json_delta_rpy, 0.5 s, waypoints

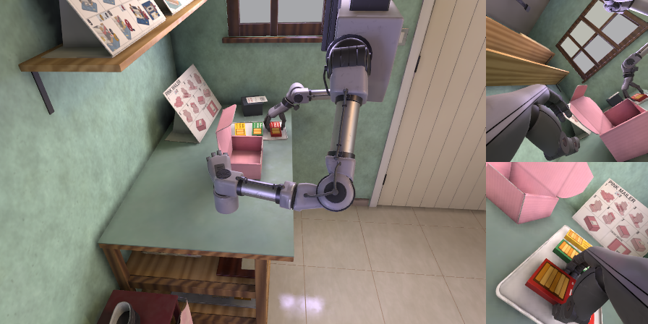R 329 -336 819, 0 0 -100, 96 27 0, 51, tips 15 14 124, 23 80 125, 5 80 125, -14 80 122, -34 75 110. L 420 242 972, 33 -72 -62, -26 56 -79, 36, tips 15 -21 124, 23 -72 125, 5 -73 125, -13 -73 122, -34 -73 109. Base. Camera 86 1116 1653, 23 -78 -58, -97 -26 -4

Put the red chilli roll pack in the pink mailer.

{"right": {"position": {"x": 5.2, "y": -2.0, "z": 50.2}, "rotation": {"roll": 0.0, "pitch": 0.0, "yaw": -2.3}, "grip": 0.38, "thumb": {"thumb_x": 0.9, "thumb_y": 14.7, "thumb_z": -1.9}, "index": {"index_x": -1.0, "index_y": -8.7, "index_z": -0.8}, "middle": {"middle_x": 0.0, "middle_y": -4.5, "middle_z": -0.5}, "ring": {"ring_x": 0.2, "ring_y": -2.6, "ring_z": 0.5}, "little": {"little_x": -0.4, "little_y": -0.3, "little_z": 0.0}}, "left": {"thumb": {"thumb_x": 0.1, "thumb_y": 0.2, "thumb_z": 0.0}, "index": {"index_x": -0.5, "index_y": 0.1, "index_z": 0.0}, "ring": {"ring_x": 0.5, "ring_y": -0.1, "ring_z": 0.0}, "little": {"little_x": 0.1, "little_y": 0.3, "little_z": 0.0}}, "base": {"forward": -0.1, "left": 0.1, "turn_left": 0.0}}
